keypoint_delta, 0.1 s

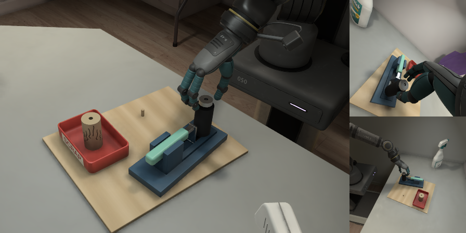R 77 391 511, -1 100 1, -88 0 -48, 37, tips 12 14 104, 20 63 105, 6 64 105. Camera 1259, 4 65 76, 100 -6 0

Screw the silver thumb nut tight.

R500497500504500502496500498t501497500i500503500m500502500
